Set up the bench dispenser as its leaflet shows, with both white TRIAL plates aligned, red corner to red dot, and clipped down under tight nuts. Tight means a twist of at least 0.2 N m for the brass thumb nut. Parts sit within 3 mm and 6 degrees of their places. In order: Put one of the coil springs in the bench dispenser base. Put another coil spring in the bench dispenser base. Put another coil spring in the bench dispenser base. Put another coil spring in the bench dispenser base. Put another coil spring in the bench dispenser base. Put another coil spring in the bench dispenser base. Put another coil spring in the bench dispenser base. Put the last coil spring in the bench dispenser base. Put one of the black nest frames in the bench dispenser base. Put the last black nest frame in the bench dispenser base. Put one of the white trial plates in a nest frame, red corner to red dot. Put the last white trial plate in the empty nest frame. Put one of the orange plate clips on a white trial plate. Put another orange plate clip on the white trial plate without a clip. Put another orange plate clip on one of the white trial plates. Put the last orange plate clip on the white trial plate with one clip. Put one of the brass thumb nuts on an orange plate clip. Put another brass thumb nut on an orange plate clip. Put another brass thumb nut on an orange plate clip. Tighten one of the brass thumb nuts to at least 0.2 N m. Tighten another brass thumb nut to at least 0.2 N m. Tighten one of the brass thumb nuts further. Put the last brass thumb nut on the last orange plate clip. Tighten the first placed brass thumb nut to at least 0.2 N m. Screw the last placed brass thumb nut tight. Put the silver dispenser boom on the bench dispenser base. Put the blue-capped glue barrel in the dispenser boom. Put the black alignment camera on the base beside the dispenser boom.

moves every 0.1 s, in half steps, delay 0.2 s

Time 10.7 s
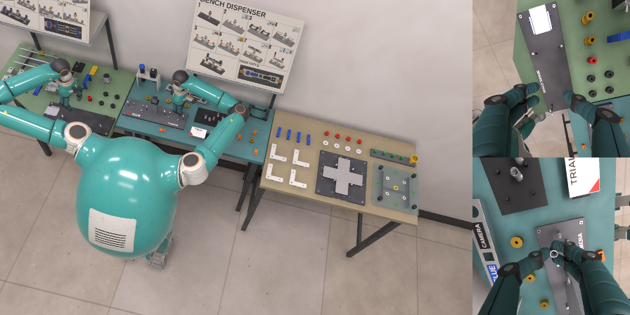C560 R492902527501600500465500406001t500490645i512508647m488508646e556848489 L375879507501600500548500588035t500527645i512474646m488474646e321824456

R499504499 L492500501501498501500i500501500m500501500
R497514500 L470502503501490501500
R497522500 L455504503500484500500
R499524499 L459504501500484500500t500499500
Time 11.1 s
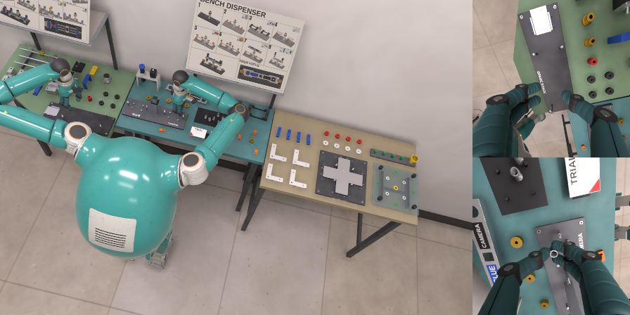C560 R492902527501600500465500406001t500490645i512508647m488508646e556848489 L375879507500600500547500588032t500525646i512476647m488476647e321824455

R500524500 L472502502500490500500
R500522500
R500518500i500497499
Rt500501499i500500499m500500499
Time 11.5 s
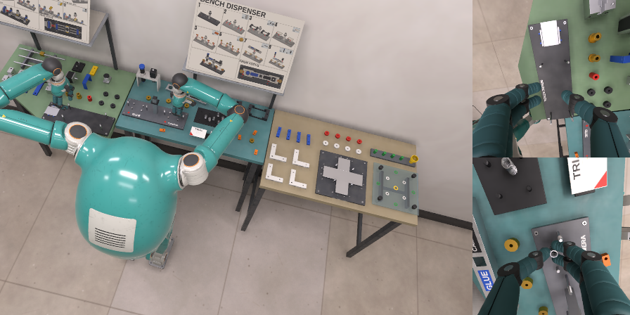C560 R491908527501600500465500406001t500490645i512508647m488508646e555851489 L366880508500600500537500593030t500524646i512477646m488477646e321824449

R500504500t500496500i500504500m500504500
Rt500494500i500506500m500506500
Rm500506501
Ri500505500m500505500
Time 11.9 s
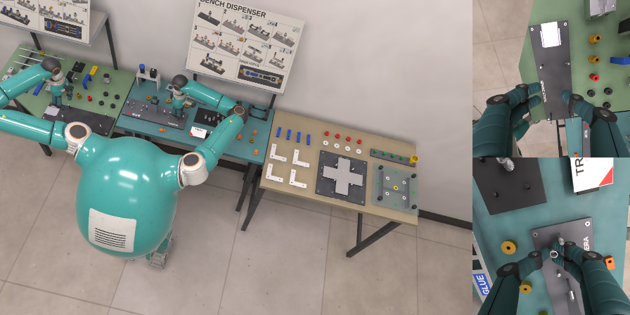C560 R491909527501600500465500406002t500489645i512509646m488509646e556852489 L366880508500600500537500593030t500524646i512477646m488477646e321824449

Ri500502500m500502500
hold
R500496500
R500482500
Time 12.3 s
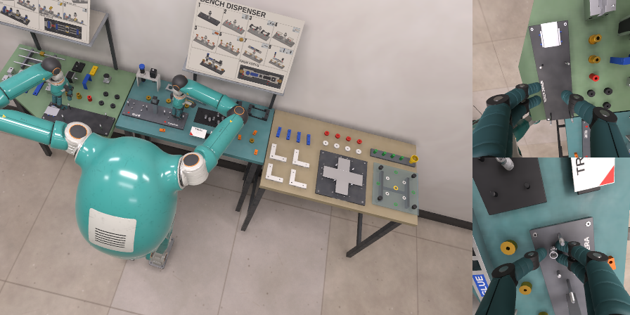C560 R491910527501600500465500406013t500485645i512515647m488515646e555852489 L366880508500600500537500593030t500524646i512477646m488477646e321824449

R500472503500502500500i500499500e499478501
R501470511500508500500
R507474522500514500500i500500501
R526486534500522500500i500501500
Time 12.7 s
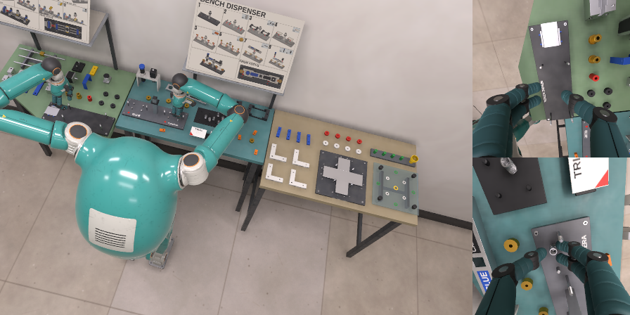C560 R491907527501600500464500407013t500484645i512515647m488515646e555850490 L366880508500600500537500593030t500524646i512477646m488477646e321824449

R554496532500528500500t500499500m500501500
R587502510500532500500
R603504489501534501500i500501500
R596506479501530501500
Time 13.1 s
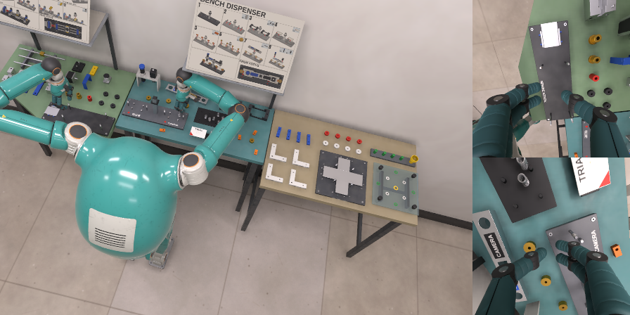C560 R498903533501600500450500413013t500484645i512515647m488515646e557848489 L366880508500600500537500593030t500524646i512477646m488477646e321824449

R575506478500524500500
R549504484499516499500
R531502490499510499500
R518500495
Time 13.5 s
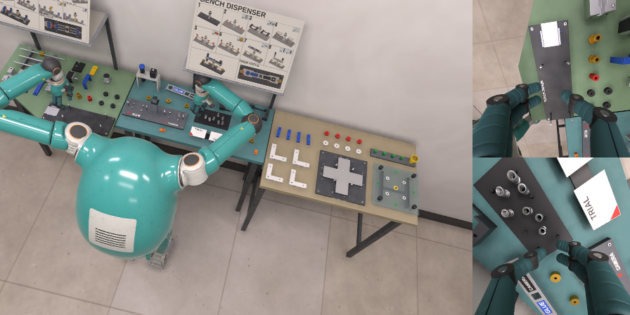C560 R518904529500600500432500427015t500484645i512516647m488515646e571847477 L366880508500600500537500593030t500524646i512477646m488477646e321824449

R510500498500502500500
hold
R501500499
hold
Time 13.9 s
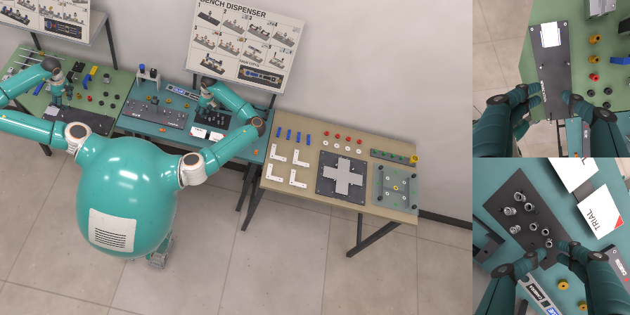C560 R523904528500600500428500430015t500484645i512516647m488515646e574847474 L366880508500600500537500593030t500524646i512477646m488477646e321824449

hold
hold
R506508502500502500500
R510514504500504500500
R510520504
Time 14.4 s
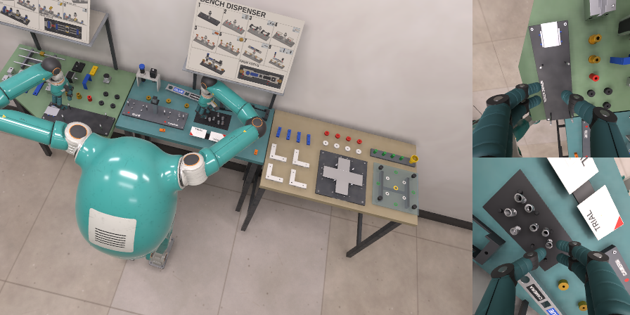C560 R523904527500600500428500430015t500484645i512516647m488515646e574847473 L366880508500600500537500593030t500524646i512477646m488477646e321824449

R506524502
R501522501
R500518500t500504500i500496500m500496500
Ri500495500
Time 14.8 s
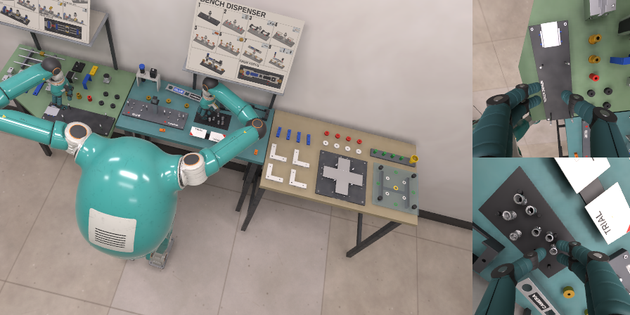C560 R525909528500600500427500432015t500484645i512516647m488515646e575849473 L366880508500600500537500593030t500524646i512477646m488477646e321824449

Rt500504500i500495500m500496500
Rt500504500i500495500m500495500
Rt500504500i500495500
Rt500504500i500495500m500495500
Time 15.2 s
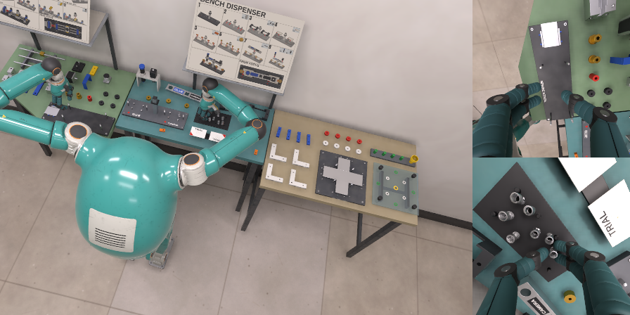C560 R525911528500600500427500432007t500488645i512511647m488512646e575850473 L366880508500600500537500593030t500524646i512477646m488477646e321824449

Rt500499500i500499500m500495500
Rt500501500i500498499m500499500
Rt500505498i500495498m500497498
Rt500507497
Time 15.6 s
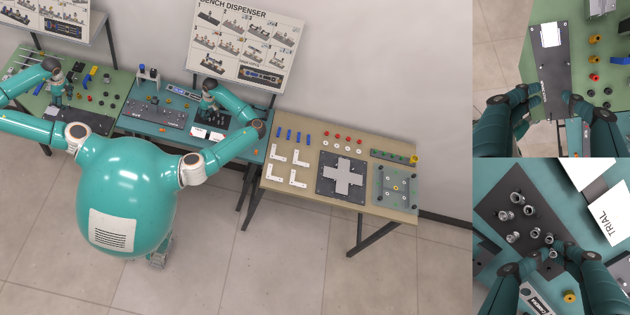C560 R525911528500600500427500432003t500488646i512509648m488508647e575850473 L366880508500600500537500593030t500524646i512477646m488477646e321824449

Rt500505498
R500490500
R496478499500498500500
R484472491500486500500
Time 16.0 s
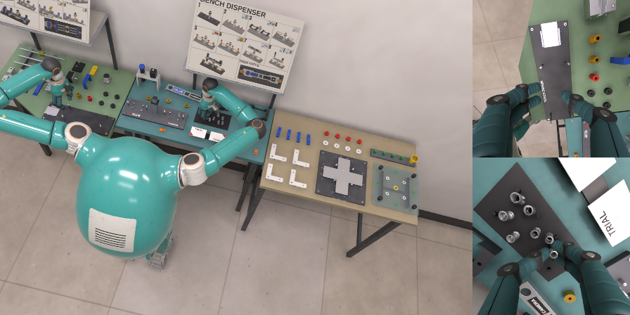C560 R525911528500600500427500432001t500490645i512507647m488508646e575850473 L366880508500600500537500593030t500524646i512477646m488477646e321824449

R471474482500470500500
R450474469500448500500e491486510
R431474457500430500500e484486518
R421476454500418500500t500505498m500497499e473490527
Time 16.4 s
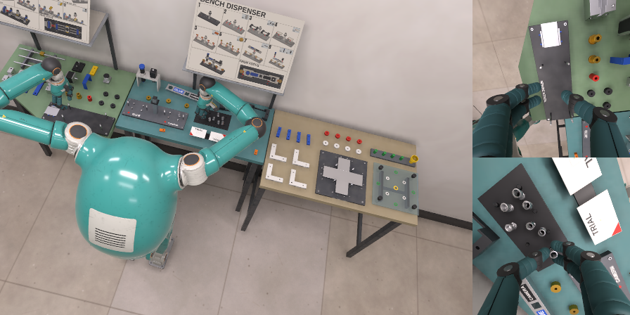C560 R520905525500600500439500420001t500490645i512507647m488508646e574848473 L366880508500600500537500593030t500524646i512477646m488477646e321824449

R417480455499414501500e464496535
R419488471499416501500e457500539
R430500489500422500500i500496498e454506540
R448506507500436500500
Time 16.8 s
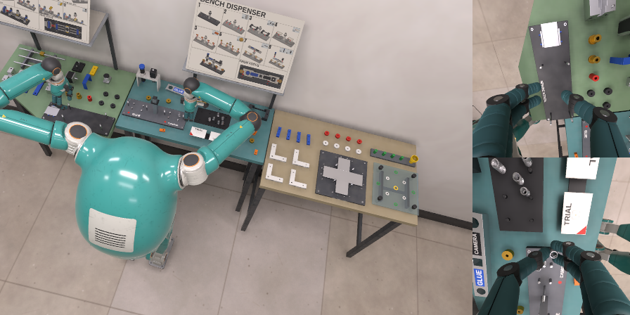C560 R502900516500600500498500400001t500490645i512507647m488508646e568846479 L366880508500600500537500593030t500524646i512477646m488477646e321824449

R463512518499450501500
R477510520500468503500 L500500500
R487508515501482501500
R493504507500490500500m500496498
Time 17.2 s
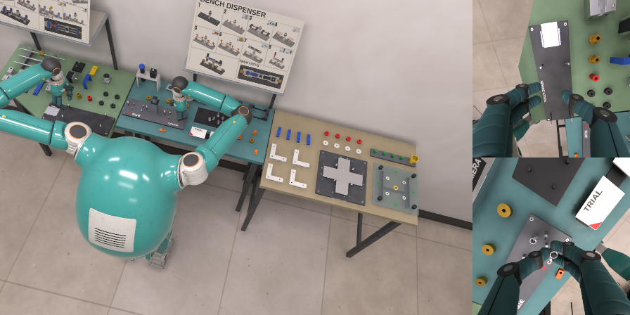C560 R491901518500600500542500409000t500490645i512507646m488508646e559847487 L366880508500600500537500593030t500524646i512477646m488477646e321824449

R496502504500494500500t500505498
hold
R499500501m500496499
hold
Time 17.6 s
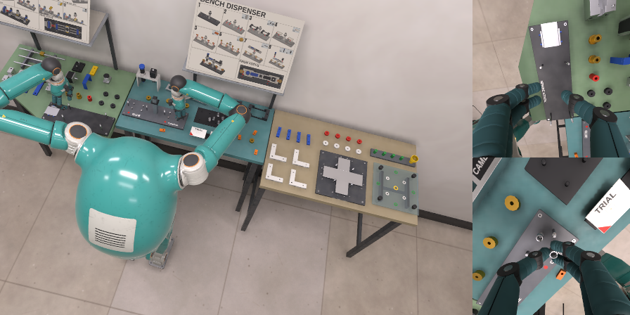C560 R490902520500600500548500412000t500490645i512507646m488508646e557848488 L366880508500600500537500593030t500524646i512477646m488477646e321824449

R500500500
hold
hold
R500510500
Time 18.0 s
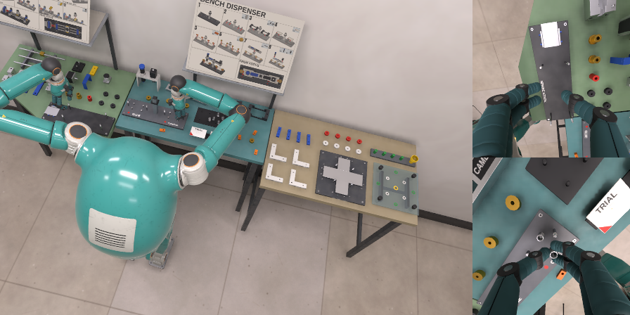C560 R489902520500600500548500412000t500490645i512507646m488508647e557848488 L366880508500600500537500593030t500524646i512477646m488477646e321824449

R499520499500498500500
R499524499
R500522500
R500520500
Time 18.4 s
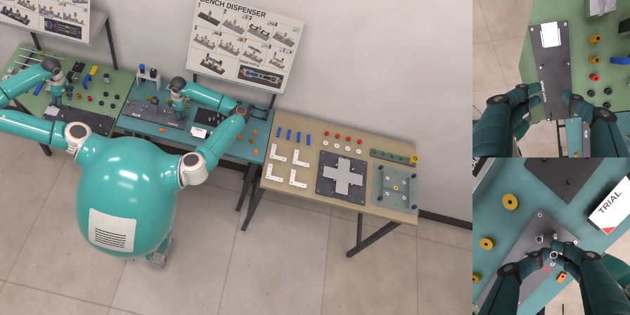C560 R489905520500600500549500413000t500490645i512507646m488508647e557850488 L366880508500600500537500593030t500524646i512477646m488477646e321824449

R499518499
R500512500t500503499i500499499m500499499
Rt500498500i500504500m500503500
R500500500t500495500i500507500m500506500
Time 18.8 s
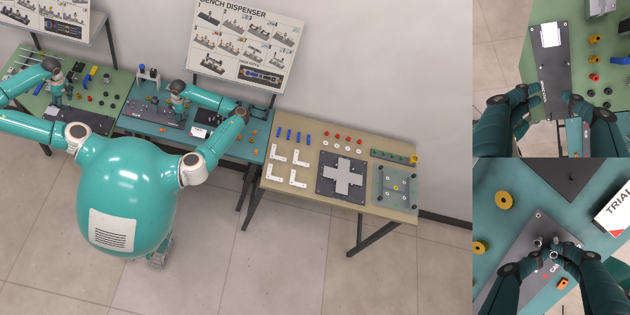C560 R489909520500600500549500413000t500490645i512507646m488508647e557852488 L366880508500600500537500593030t500524646i512477646m488477646e321824449

Rt500494500i500507500
Ri500506500m500505500
R500498500t500498500i500503500m500502500
R500486500i500501500
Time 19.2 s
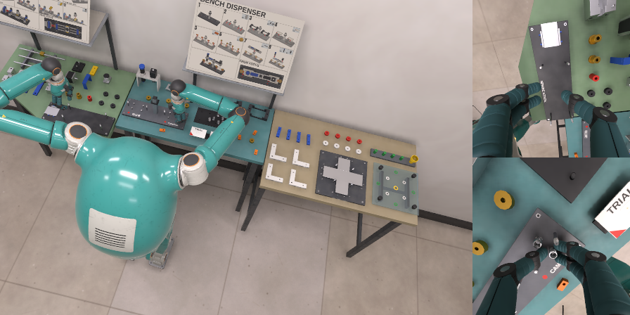C560 R489910520500600500549500413011t500485645i512513646m488513646e557852488 L366880508500600500537500593030t500524646i512477646m488477646e321824449

R500472500
R507464493500492500500i500499500
R520464483500480500500
R545468479500456500500
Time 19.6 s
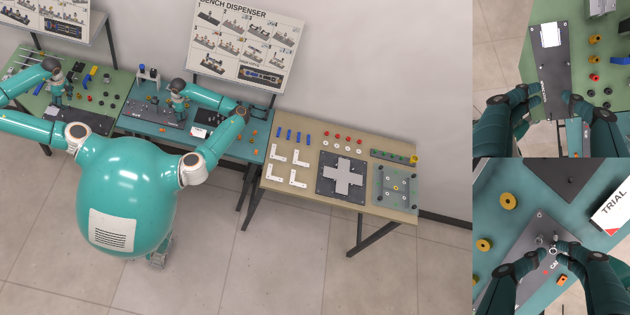C560 R489905519500600500550500413013t500484645i512515646m488515646e557851488 L366880508500600500537500593030t500524646i512477646m488477646e321824449

R570476482500434500500i500501500m500501500
R588490503500420500500
R598502525499414501500t500499500e554492449
R599510539499414501500
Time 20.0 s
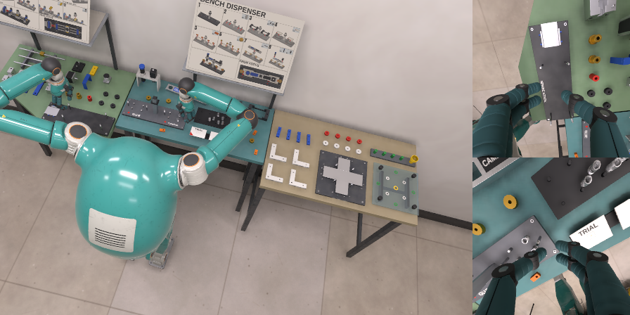C560 R504899516500600501584500445014t500484645i512515646m488515646e569847479 L366880508500600500537500593030t500524646i512477646m488477646e321823449

R598512546500416500500
R593514545501422499500
R585512540501428499500i500501500
R569510534501440501500
